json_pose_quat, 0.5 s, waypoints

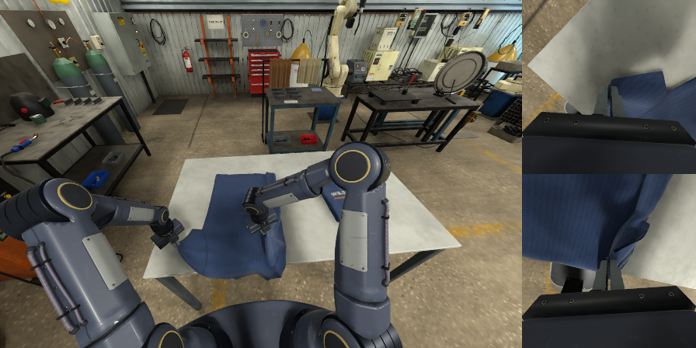R 418 -59 950, 7 -15 -99, 39 -91 17, 4. L 447 331 853, 0 0 -100, 74 -68 0, 4. Base. Camera 56 -8 1608, 73 -8 -68, -10 -99 0
{"right": {"position": [0.418, -0.059, 0.950], "rotation": [0.083, 0.976, 0.201, 0.019], "gripper": 0.004}, "left": {"position": [0.447, 0.331, 0.853], "rotation": [0.000, -0.915, -0.403, -0.001], "gripper": 0.004}, "base": [0.000, 0.000, 0.000]}

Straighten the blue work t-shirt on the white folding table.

{"right": {"position": [0.410, 0.018, 0.874], "rotation": [0.138, 0.928, 0.340, 0.057], "gripper": 0.006}, "left": {"position": [0.447, 0.332, 0.853], "gripper": 0.005}}
